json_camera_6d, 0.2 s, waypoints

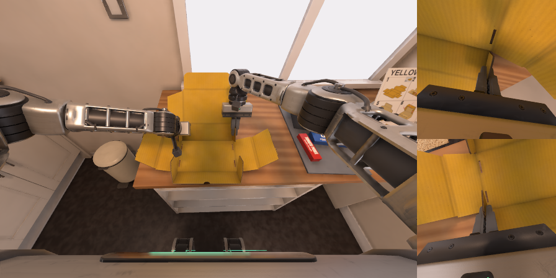R 109 -29 588, 0 88 47, -100 0 0, 2. L -121 -30 593, 1 6 100, -100 0 1, 2. Base. Head 0 52. Camera 1307, 0 -62 -79
{"right": {"position": [0.109, -0.029, 0.588], "rotation": [-0.002, 0.466, -0.885, -1.000, 0.000, 0.002], "gripper": 0.002}, "left": {"position": [-0.121, -0.030, 0.593], "rotation": [0.000, 0.998, -0.057, -1.000, 0.000, 0.009], "gripper": 0.002}, "base": [0.000, 0.000, 0.000], "head": [-0.001, 0.907]}

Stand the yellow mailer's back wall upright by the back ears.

{"right": {"position": [0.109, -0.029, 0.588], "rotation": [-0.001, 0.467, -0.884, -1.000, -0.001, 0.001], "gripper": 0.000}, "left": {"position": [-0.121, -0.029, 0.594], "rotation": [0.000, 0.998, -0.057, -1.000, 0.000, 0.009], "gripper": 0.022}, "base": [0.000, 0.000, 0.000], "head": [0.000, 0.907]}
